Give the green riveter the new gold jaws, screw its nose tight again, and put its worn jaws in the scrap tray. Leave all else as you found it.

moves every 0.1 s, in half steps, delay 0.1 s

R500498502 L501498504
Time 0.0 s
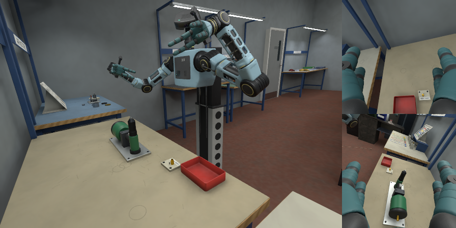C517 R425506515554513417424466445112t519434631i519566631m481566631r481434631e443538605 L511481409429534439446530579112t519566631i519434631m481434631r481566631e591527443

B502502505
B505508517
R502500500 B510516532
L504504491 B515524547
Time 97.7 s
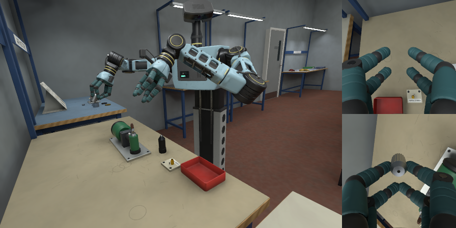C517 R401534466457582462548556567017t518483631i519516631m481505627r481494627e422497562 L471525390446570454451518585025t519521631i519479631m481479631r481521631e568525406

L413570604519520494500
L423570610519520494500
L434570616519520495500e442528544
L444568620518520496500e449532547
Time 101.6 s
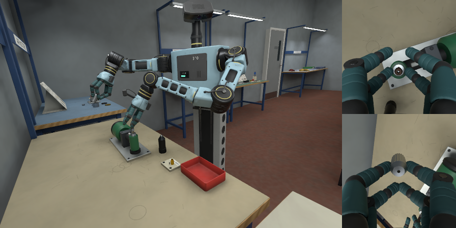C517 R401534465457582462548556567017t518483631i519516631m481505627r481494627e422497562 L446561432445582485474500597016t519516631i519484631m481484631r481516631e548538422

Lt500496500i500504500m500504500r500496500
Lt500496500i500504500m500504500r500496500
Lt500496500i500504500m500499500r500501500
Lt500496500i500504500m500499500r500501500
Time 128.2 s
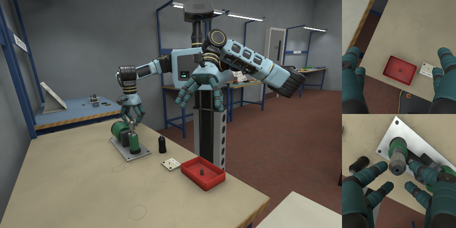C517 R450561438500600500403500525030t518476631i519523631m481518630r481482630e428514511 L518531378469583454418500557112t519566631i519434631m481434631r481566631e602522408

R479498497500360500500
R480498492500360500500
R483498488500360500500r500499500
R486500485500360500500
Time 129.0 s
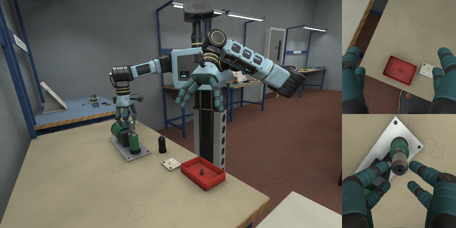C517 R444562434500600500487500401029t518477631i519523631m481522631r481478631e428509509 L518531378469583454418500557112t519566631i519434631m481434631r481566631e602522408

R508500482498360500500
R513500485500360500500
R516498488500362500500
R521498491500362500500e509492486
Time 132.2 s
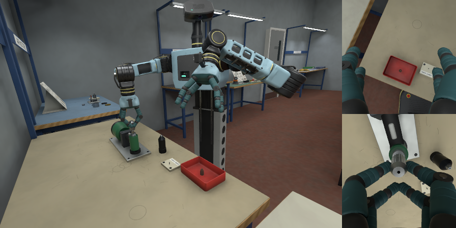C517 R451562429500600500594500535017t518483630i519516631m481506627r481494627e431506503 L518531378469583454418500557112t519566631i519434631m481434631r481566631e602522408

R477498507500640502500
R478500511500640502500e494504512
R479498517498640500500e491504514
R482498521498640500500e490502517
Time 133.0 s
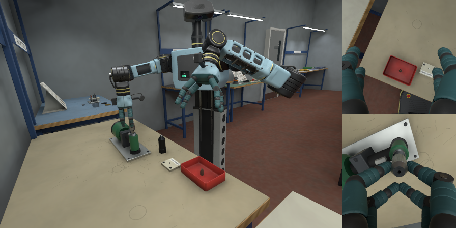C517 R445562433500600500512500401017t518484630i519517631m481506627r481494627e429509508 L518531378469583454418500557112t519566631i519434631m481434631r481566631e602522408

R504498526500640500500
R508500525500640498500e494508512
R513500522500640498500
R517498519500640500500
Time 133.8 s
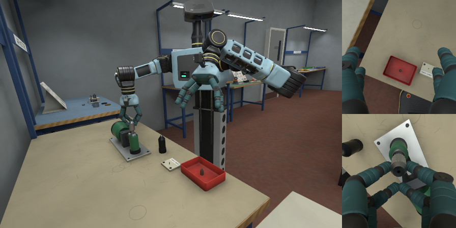C517 R449562438499600500400499501017t518483631i519517631m481506627r481494627e428513512 L518531378469583454418500557112t519566631i519434631m481434631r481566631e602522408

R520498497500634498500e509510488
R514498499500594500500
R506498501500548500500
hold
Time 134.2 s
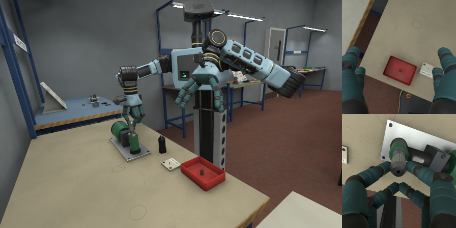C517 R452562437500600500422500562017t518483631i519516631m481506627r481494627e429515510 L518531378469583454418500557112t519566631i519434631m481434631r481566631e602522408

hold
R501500506500500500500
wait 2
R499498506500498500500t500511496i499482492m500492496r500508496
R499498506500496500500t500504499i500494498m500497499r500503499
R499498506500492500500t500499500i500501500m500501500r500499500
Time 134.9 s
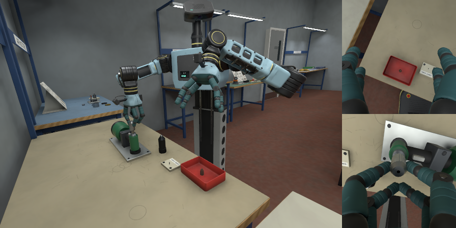C517 R452562436500600500426500568017t518483631i519516631m481506627r481494627e429515510 L518531378469583454418500557112t519566631i519434631m481434631r481566631e602522408

R499500506500486500500t500497500i500503500m500503500r500497500
R496500507500468500500t500496500i500505500m500505500r500495500
R492500508500446500500t500495500i500506500m500510502r500489502
R488498509500412500500i500504500m500511503r500489503
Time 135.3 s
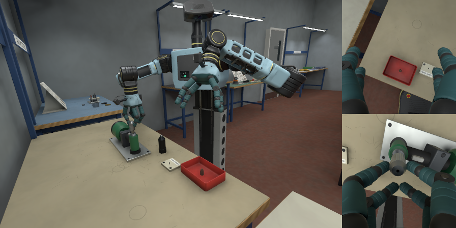C517 R452562437500600500421500561024t518479631i519519631m481509627r481491628e429515510 L518531378469583454418500557112t519566631i519434631m481434631r481566631e602522408

R483498508500386500500t500500499i500501500m500510503r500490503
R481498506500368500500t500502500m500507502e493486506
R478500501500362500500r500496501e493482506
R477500497500360500500e496482499
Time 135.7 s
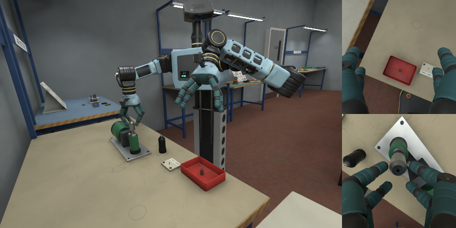C517 R450562438500600500401500515030t518476631i519523631m481519630r481481631e428514512 L518531378469583454418500557112t519566631i519434631m481434631r481566631e602522408

R480500492500360500500e499486496
R483498490500360500500m500501500e502484489
R486498485500360500500
R490498482500360500500
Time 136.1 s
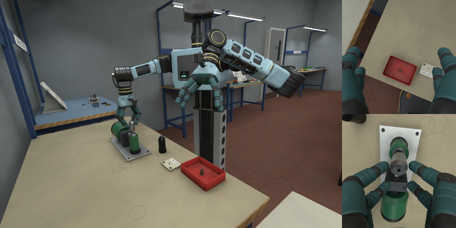C517 R445562437500600500431500428028t518478631i519522631m481522631r481478631e427511511 L518531378469583454418500557112t519566631i519434631m481434631r481566631e602522408

R495498481500360500500
R501498479498360500500
R504498481498360500500
R508498482498360500500e510488479
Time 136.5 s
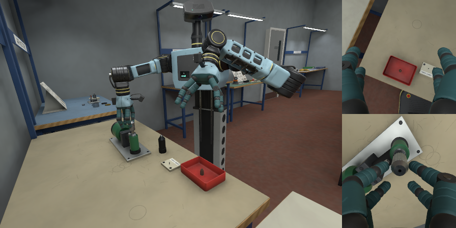C517 R444562433500600500508500400028t518478631i519522631m481522631r481478631e429509508 L518531378469583454418500557112t519566631i519434631m481434631r481566631e602522408

R513498485500360500500e510488481
R516500488500362500500e510488481
R521498491500362500500
R521500495500360500500
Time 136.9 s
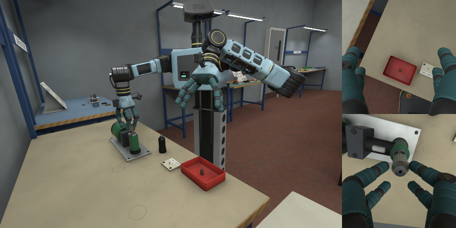C517 R446562430500600500580500440028t518478631i519522631m481522631r481478631e430508505 L518531378469583454418500557112t519566631i519434631m481434631r481566631e602522408

R522498499498360500500
R524498505498360500500
R523498509498360500500e500494498
R520500514500360500500e498492500
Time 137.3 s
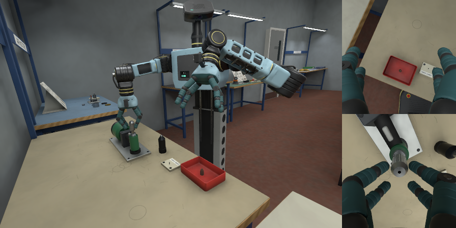C517 R450562429500600500598500520028t518478631i519522631m481522631r481478631e431507503 L518531378469583454418500557112t519566631i519434631m481434631r481566631e602522408

R516500517500360500500e495490505
R513498520500362500500
R509498522500368500500
R504498518500408500500
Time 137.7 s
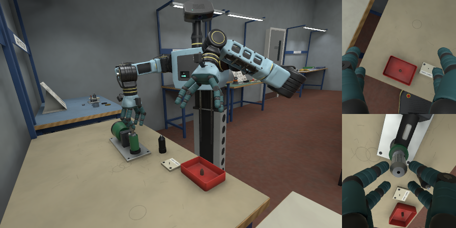C517 R453562431500600500550500587028t518478631i519522631m481522631r481478631e430506504 L518531378469583454418500557112t519566631i519434631m481434631r481566631e602522408

R503500512500452500500
hold
hold
hold
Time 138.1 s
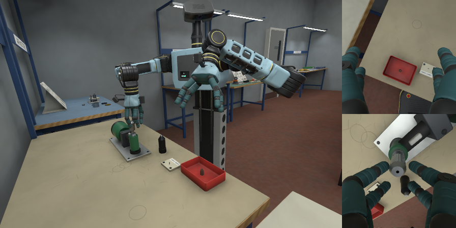C517 R454562433500600500511500599028t518478631i519522631m481522631r481478631e429506506 L518531378469583454418500557112t519566631i519434631m481434631r481566631e602522408

R500498502500502500500t500506500i500495500m500495500r500505500
hold
R500498502500504500500t500503500i500495500m500495500r500505500
R500500502500504500500t500499499i500495500m500495500r500505500
R500500502500506500500i500499500m500495500r500505500
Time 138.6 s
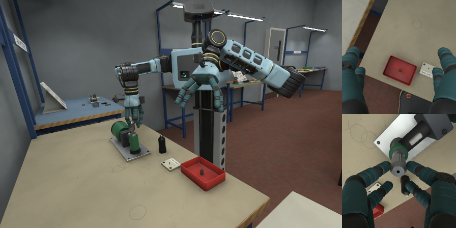C517 R454562433500600500512500599021t518481632i519518631m481518631r481482631e430506506 L518531378469583454418500557112t519566631i519434631m481434631r481566631e602522408

R500500502500512500500t500506498i500495498m500496498r500505498
R500498498500528500500t500513497i500487495m500489495r500512495
R497498495500550500500t500518494i500479491m500482491r500518491
R494498491500582500500i500478490m500484492r500516492
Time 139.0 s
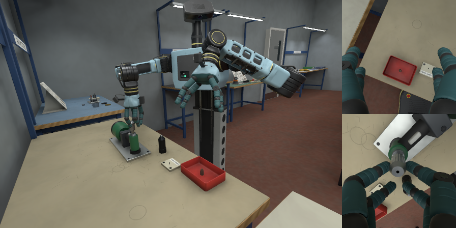C517 R454562433500600500517500599020t518481631i519517631m481513630r481487630e430506505 L518531378469583454418500557112t519566631i519434631m481434631r481566631e602522408

R491498488498612500500m500489495e507500488
R487498487498632500500r500510495e507500488
R481498490500640500500e506498490
R480498492500640500500
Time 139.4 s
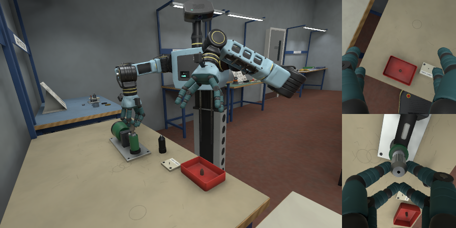C517 R452562430500600500571500570017t518483631i519517631m481506627r481495627e431506504 L518531378469583454418500557112t519566631i519434631m481434631r481566631e602522408

R477498497500640500500
R476500503500640500500
R477500507500640500500
R478498511500640502500e494502512
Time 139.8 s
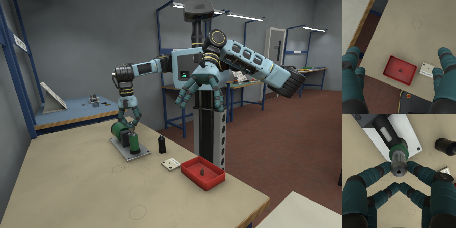C517 R449562428500600500600500504017t518483631i519517631m481506627r481495627e431507504 L518531378469583454418500557112t519566631i519434631m481434631r481566631e602522408

R479498517500640502500
R482498521500640500500
R487500524500640500500
R491498525500640500500
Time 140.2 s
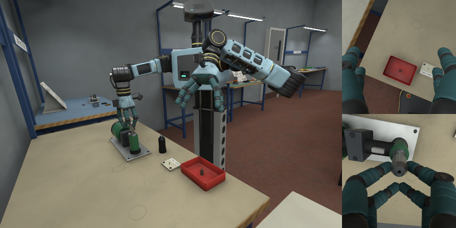C517 R445562430500600500561500420017t518484631i519517631m481506627r481495627e430508506 L518531378469583454418500557112t519566631i519434631m481434631r481566631e602522408

R496498526500640500500e491506516
R500498527500640500500e490506521
R504498526500640500500e492506518
R510500524500640500500e495510513
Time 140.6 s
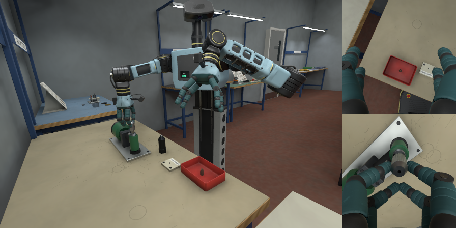C517 R445562434500600500480500402017t518484631i519517631m481506627r481495627e428510509 L518531378469583454418500557112t519566631i519434631m481434631r481566631e602522408

R513500522500640500500t500514495i500476489
R517500519500640498500
R518498514500640498500
R521500510500640498500
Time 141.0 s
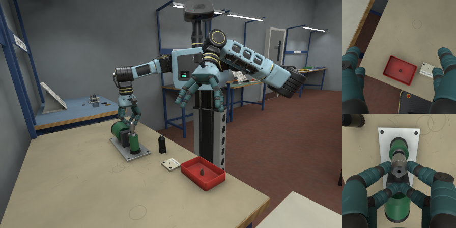C517 R447562437500600500413499450017t518483631i519517631m481506627r481495627e427512512 L518531378469583454418500557112t519566631i519434631m481434631r481566631e602522408

R522498505500640500500e506510492
R521500501500640500500e509508486
R520500497500634500500
R514500497500594500500
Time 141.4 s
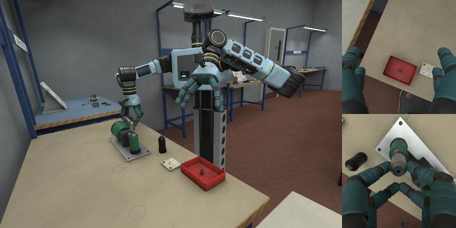C517 R450562437500600500405500532017t518483631i519516631m481506627r481495627e428514511 L518531378469583454418500557112t519566631i519434631m481434631r481566631e602522408

R506498501500548500500
hold
hold
R499500504500500500500
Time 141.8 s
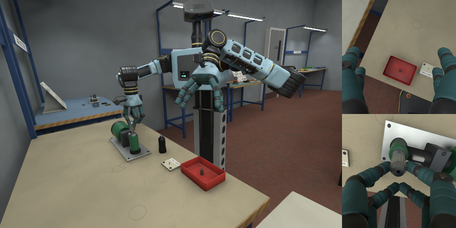C517 R452562437500600500426500567017t518483631i519516631m481506627r481495627e429515510 L518531378469583454418500557112t519566631i519434631m481434631r481566631e602522408

Rt500512496i500483493m500492496r500508496
Rt500504499i500494498m500497499r500503499
R499498506500496500500t500499500i500501500m500501500r500499500
R499498506500492500500t500497500i500503500m500503500r500497500
R499500506500486500500t500496500i500505500m500505500r500495500
R497500507500470500500t500495499i500506500m500510502r500489502
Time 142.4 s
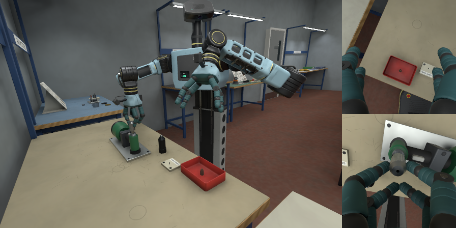C517 R452562437500600500425500566022t518480632i519518631m481508628r481493628e429515510 L518531378469583454418500557112t519566631i519434631m481434631r481566631e602522408

R494500508500446500500i500503500m500511503r500488503
R487498507500414500500t501500500m500510503r500490503
R481498508500386500500
R479498505500368500500t500502500m500504501r500496501e492482508
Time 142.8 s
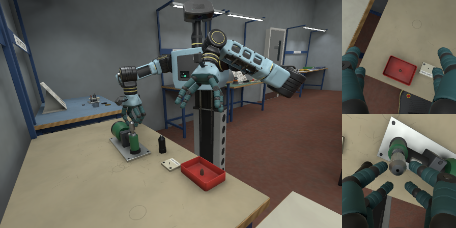C517 R451562438500600500409500542030t518476631i519522631m481518630r481481630e429515511 L518531378469583454418500557112t519566631i519434631m481434631r481566631e602522408

R478498501500362500500e493478504
R479498497500360500500
R480498492500360500500
R483500490500360500500
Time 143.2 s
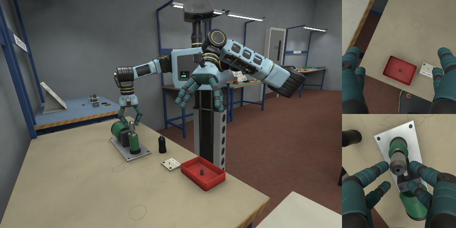C517 R447562438500600500407500463028t518478631i519522631m481522631r481478631e427512512 L518531378469583454418500557112t519566631i519434631m481434631r481566631e602522408

R486500485500360500500
R490498482500360500500
R495498481500360500500e509486477
R499498480500360500500e510486479
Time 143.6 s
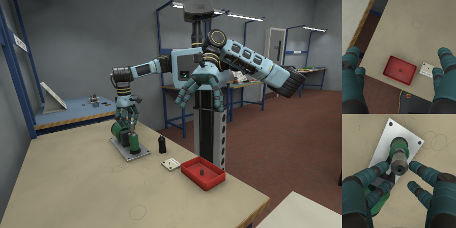C517 R444562435500600500466500406028t518478631i519522631m481522631r481478631e428511510 L518531378469583454418500557112t519566631i519434631m481434631r481566631e602522408

R504500481498360500500e509484477
R508498482498360500500
R513498485498360500500
R518498488500362500500
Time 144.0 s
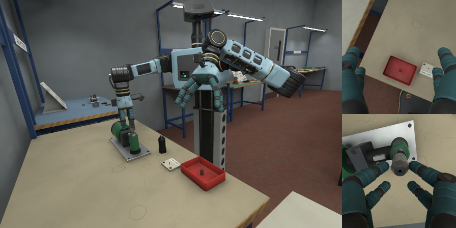C517 R444562431500600500539500408028t518478631i519522631m481522631r481478631e430508506 L518531378469583454418500557112t519566631i519434631m481434631r481566631e602522408

R521498491500362500500
R521500495500360500500
R522500499500360500500e504490493
R524500505500360500500
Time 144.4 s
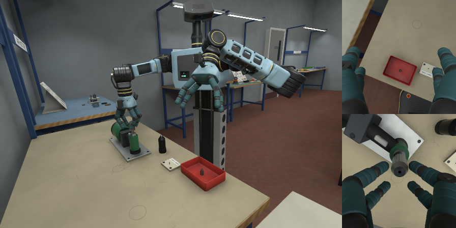C517 R448562429500600500598500478028t518478631i519522631m481522631r481478631e431508504 L518531378469583454418500557112t519566631i519434631m481434631r481566631e602522408

R523498509498360500500
R520498514498360500500
R516498517500360500500
R513498520500362500500e494490508
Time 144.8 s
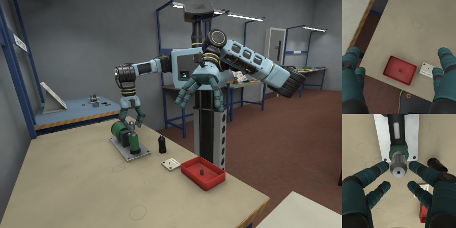C517 R452562430500600500581500559028t518478631i519522631m481522631r481478631e431507504 L518531378469583454418500557112t519566631i519434631m481434631r481566631e602522408

R509498522500368500500
R504498518500408500500
R503500512500452500500
hold
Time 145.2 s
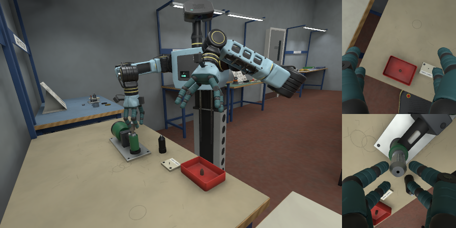C517 R454562433500600500517500598028t518478631i519522631m481522631r481478631e430505506 L518531378469583454418500557112t519566631i519434631m481434631r481566631e602522408

hold
hold
R500500502500502500500t500505500i500495500m500495500r500505500
hold
R500498502500504500500t500505500i500495500m500495500r500505500
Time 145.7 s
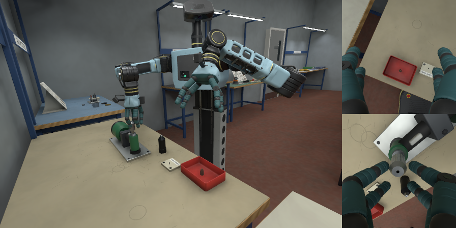C517 R454562433500600500511500599026t518479631i519521631m481521631r481478631e429505506 L518531378469583454418500557112t519566631i519434631m481434631r481566631e602522408

R500498502500504500500t500499500i500495500m500495500r500505500
R500498502500506500500t500501500i500499500m500498500r500503500
R499500502500512500500t500507498i500491497m500493497r500508497
R498500499500528500500t500513495i500483493m500485493r500515493
